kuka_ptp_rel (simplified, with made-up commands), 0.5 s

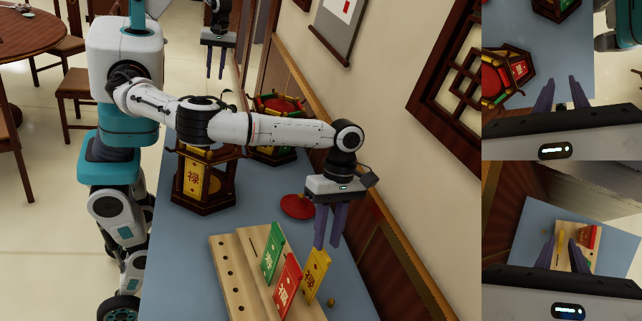R joints 118 62 -122 57 -91 88 -102, 496 -640 256, 2 -27 -96, -100 -6 0, 32. L joints 142 38 -118 118 -51 80 149, 350 150 328, 0 0 -100, -99 13 0, 35. Torso joints 383. Base. Camera 98 -1100 834, 26 78 -57, 97 -22 15

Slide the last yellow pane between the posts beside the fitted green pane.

R: PTP_REL {A1 -3.05, A2 0.91, A3 -0.07, A4 1.61, A5 -0.34, A6 -3.54, A7 1.73}
